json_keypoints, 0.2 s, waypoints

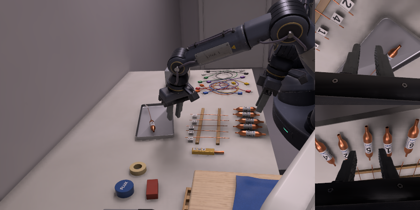R 293 98 72, 33 -9 -94, 25 97 0, 36. L 601 122 69, 15 -27 -95, 86 50 -1, 24. Camera 576 1041 517, 8 -91 -40, -99 -5 -9
{"right": {"points": [253.7, 108.5, 184.3, 286.3, 70.8, 71.6, 300.5, 124.7, 71.5]}, "left": {"points": [583.4, 155.2, 183.1, 620.0, 133.3, 68.8, 582.4, 111.4, 69.2]}}

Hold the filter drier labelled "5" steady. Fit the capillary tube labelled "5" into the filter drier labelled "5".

{"right": {"points": [253.7, 108.2, 184.8, 286.4, 70.8, 72.1, 300.5, 124.7, 72.1]}, "left": {"points": [550.0, 164.1, 183.9, 587.9, 150.0, 68.9, 554.4, 122.1, 69.5]}}
